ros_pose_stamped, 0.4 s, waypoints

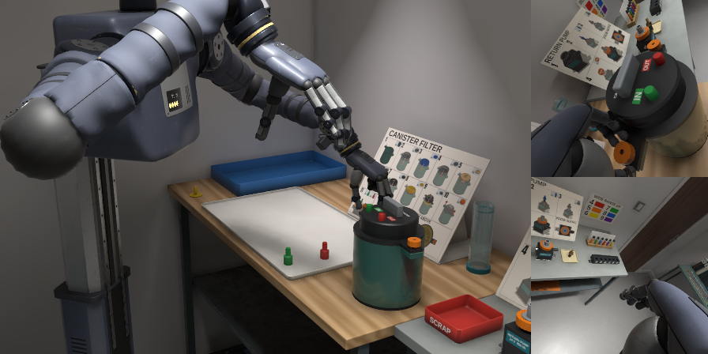R 448 -278 1361, 0 0 -100, 100 0 0, 96, tips 15 -12 123, 21 106 124, 4 106 125, -13 107 122, -28 104 102. L 458 336 1035, 0 0 -100, -98 20 0, 32, tips 15 -23 125, 24 -70 125, 6 -70 125, -10 -40 61, -21 -40 55. Base. Camera 667 -1116 1578, -29 91 -31, 95 31 -1
right_pose: {position: {x: 0.4480, y: -0.2780, z: 1.3615}, orientation: {x: -0.707, y: -0.707, z: 0.000, w: 0.000}}
right_gripper: {position: 0.0960}
right_thumb: {thumb_x: 0.0149, thumb_y: -0.0120, thumb_z: 0.1231}
right_index: {index_x: 0.0211, index_y: 0.1056, index_z: 0.1242}
right_middle: {middle_x: 0.0039, middle_y: 0.1063, middle_z: 0.1253}
right_ring: {ring_x: -0.0125, ring_y: 0.1067, ring_z: 0.1216}
right_little: {little_x: -0.0281, little_y: 0.1044, little_z: 0.1022}
left_pose: {position: {x: 0.4582, y: 0.3360, z: 1.0355}, orientation: {x: 0.634, y: -0.773, z: 0.000, w: 0.000}}
left_gripper: {position: 0.0322}
left_thumb: {thumb_x: 0.0147, thumb_y: -0.0230, thumb_z: 0.1246}
left_index: {index_x: 0.0242, index_y: -0.0703, index_z: 0.1255}
left_middle: {middle_x: 0.0062, middle_y: -0.0701, middle_z: 0.1252}
left_ring: {ring_x: -0.0100, ring_y: -0.0403, ring_z: 0.0614}
left_little: {little_x: -0.0215, little_y: -0.0398, little_z: 0.0553}
base: {forward: 0.0000, left: 0.0000, turn_left: 0.000}

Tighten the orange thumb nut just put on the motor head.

right_pose: {position: {x: 0.4471, y: -0.2778, z: 1.3618}, orientation: {x: -0.707, y: -0.707, z: 0.000, w: 0.000}}
left_pose: {position: {x: 0.4575, y: 0.3352, z: 1.0353}, orientation: {x: 0.795, y: -0.607, z: -0.001, w: -0.002}}
left_gripper: {position: 0.0326}
left_thumb: {thumb_x: 0.0148, thumb_y: -0.0236, thumb_z: 0.1246}
left_index: {index_x: 0.0243, index_y: -0.0695, index_z: 0.1254}
left_middle: {middle_x: 0.0061, middle_y: -0.0694, middle_z: 0.1251}
left_ring: {ring_x: -0.0098, ring_y: -0.0402, ring_z: 0.0644}
left_little: {little_x: -0.0216, little_y: -0.0397, little_z: 0.0582}
base: {forward: 0.0000, left: 0.0001, turn_left: 0.000}
